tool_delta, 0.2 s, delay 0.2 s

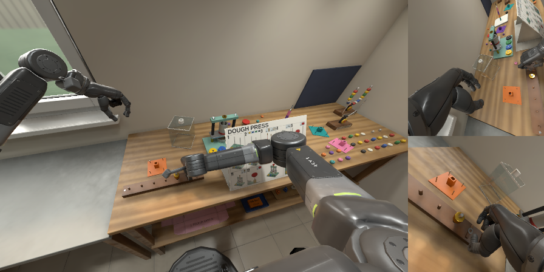R -78 585 370, 0 100 0, -35 0 93, 16, tips 17 26 106, 17 69 108, 6 44 74, -10 40 66, -21 39 60. L -322 300 442, 0 100 0, -64 0 -77, 27, tips 15 -26 125, 24 -68 125, 6 -68 125, -10 -40 66, -21 -39 59. Base. Head -15 42. Camera 632, 0 68 74, 100 0 0

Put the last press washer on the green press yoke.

R501500520500500500499t500500500i500500500m500500500r500500500l500501499 L500500500500500500499t500500500i500500500m500500500r500500500l500500499 B500500500
